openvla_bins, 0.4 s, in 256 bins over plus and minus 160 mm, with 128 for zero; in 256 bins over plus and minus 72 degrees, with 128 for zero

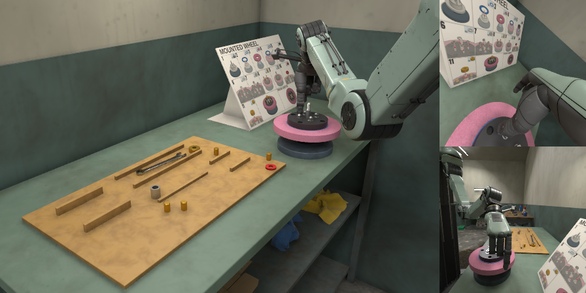R 264 -139 1227, 1 90 44, 30 -42 86, 59, tips 22 3 149, 20 110 150, 8 53 90, -13 49 79. Base. Camera 493, 0 -91 -41

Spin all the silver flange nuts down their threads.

142 129 127 128 128 128 127 126 127 127 128 128 128 128 128 128 128 128 128 128 128 128
